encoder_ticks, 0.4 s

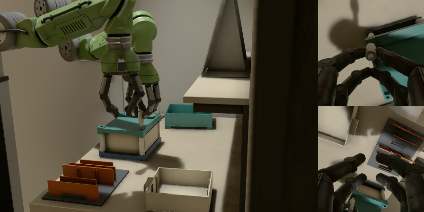R joints 2 -17 75 50 127 139 -79, 496 -213 213, 0 0 -100, -92 -40 0, 14, tips 18 -15 147, 18 15 147, -18 15 146, -18 -15 147. L joints -26 15 15 79 126 141 131, 493 -6 149, 0 0 -100, -93 36 0, 9, tips 19 12 145, 18 -13 145, -18 -4 146, -18 5 146. Torso joints 818. Base. Camera 794 -1053 447, -23 94 -25, 97 23 -2
2071,1857,2898,2620,3494,3625,1154,14,18,-15,147,18,15,147,-18,15,146,-18,-15,147,1749,2216,2222,2950,3478,3647,3534,9,19,12,145,18,-13,145,-18,-4,146,-18,5,146,818,0,0,2048

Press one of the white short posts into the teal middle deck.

2071,1857,2898,2620,3494,3625,1154,15,18,-15,147,18,16,147,-18,15,147,-18,-16,147,1749,2220,2199,2946,3509,3604,3559,0,19,-12,132,18,22,124,-18,33,119,-18,-31,119,818,0,0,2048
